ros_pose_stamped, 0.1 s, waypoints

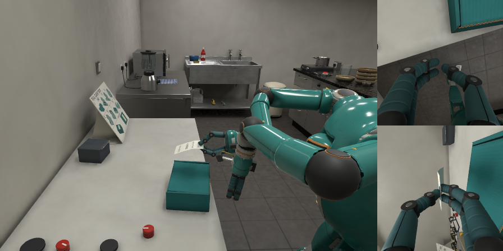R 560 92 204, 96 22 -16, -16 -3 -99, 0, tips 0 -6 145, 12 6 145, -12 6 146. L 415 251 121, 15 1 -99, 0 -100 -1, 3, tips 0 11 145, 12 -10 146, -12 -9 146. Base. Camera 356 1001 636, 26 -90 -36, -96 -28 2
right_pose: {position: {x: 0.5599, y: 0.0915, z: 0.2044}, orientation: {x: -0.593, y: 0.478, z: -0.402, w: 0.508}}
right_gripper: {position: 0.0000}
right_thumb: {thumb_x: 0.0000, thumb_y: -0.0063, thumb_z: 0.1446}
right_index: {index_x: 0.0115, index_y: 0.0062, index_z: 0.1454}
right_middle: {middle_x: -0.0115, middle_y: 0.0060, middle_z: 0.1462}
left_pose: {position: {x: 0.4146, y: 0.2513, z: 0.1212}, orientation: {x: -0.997, y: 0.001, z: -0.076, w: 0.003}}
left_gripper: {position: 0.0034}
left_thumb: {thumb_x: 0.0000, thumb_y: 0.0111, thumb_z: 0.1453}
left_index: {index_x: 0.0115, index_y: -0.0095, index_z: 0.1461}
left_middle: {middle_x: -0.0115, middle_y: -0.0093, middle_z: 0.1460}
base: {forward: 0.0000, left: 0.0000, turn_left: 0.000}

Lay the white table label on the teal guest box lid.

right_pose: {position: {x: 0.5607, y: 0.0912, z: 0.2042}, orientation: {x: -0.595, y: 0.476, z: -0.400, w: 0.509}}
right_thumb: {thumb_x: 0.0000, thumb_y: 0.0033, thumb_z: 0.1399}
right_index: {index_x: 0.0115, index_y: -0.0042, index_z: 0.1399}
right_middle: {middle_x: -0.0115, middle_y: -0.0045, middle_z: 0.1408}
left_pose: {position: {x: 0.4152, y: 0.2521, z: 0.1213}, orientation: {x: -0.997, y: 0.001, z: -0.077, w: 0.002}}
left_gripper: {position: 0.0032}
left_thumb: {thumb_x: 0.0000, thumb_y: 0.0107, thumb_z: 0.1454}
left_index: {index_x: 0.0115, index_y: -0.0099, index_z: 0.1463}
left_middle: {middle_x: -0.0115, middle_y: -0.0096, middle_z: 0.1462}
base: {forward: 0.0004, left: 0.0000, turn_left: 0.000}
